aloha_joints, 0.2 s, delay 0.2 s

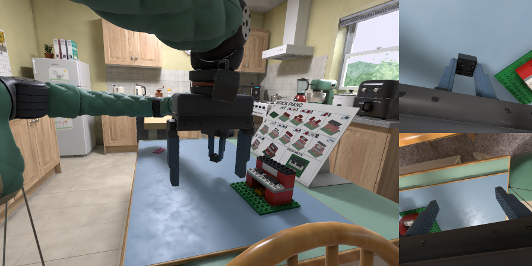R joints 109 35 -100 104 -75 87 133, 746 -72 181, 0 0 -100, -91 -42 0, 100. L joints 79 55 -72 108 86 -101 110, 747 306 81, -1 0 -100, 85 -52 -1, 31. Torso joints 511. Camera 761 -355 309, -11 97 -22, 99 12 3
[1.379, 0.963, -1.254, 1.888, 1.509, -1.756, 1.924, 0.28, 1.906, 0.609, -1.741, 1.816, -1.305, 1.524, 2.315, 0.91, 0.511]

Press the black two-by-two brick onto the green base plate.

[1.411, 0.785, -1.282, 1.751, 1.481, -1.752, 1.662, 0.00, 1.905, 0.609, -1.742, 1.818, -1.307, 1.523, 2.317, 0.91, 0.513]
